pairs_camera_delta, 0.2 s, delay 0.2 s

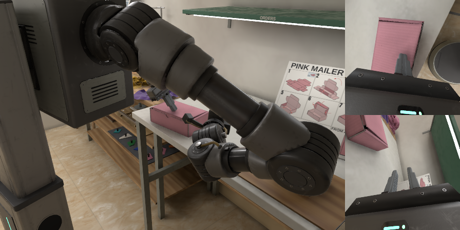R 159 2 904, 29 -31 90, 9 -93 -35, 26. L 4 -29 1091, 51 79 34, -63 61 -48, 0. Base. Camera 526, -2 -91 -42

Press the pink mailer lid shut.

R: position x=+59 y=+46 z=-106 rotation rx=+2.9 ry=+15.5 rz=+1.2 grip=+1 | L: position x=+0 y=+10 z=+5 rotation rx=+0.0 ry=-0.1 rz=+0.1 | base forward=+0 left=+0 turn_left=+0.0
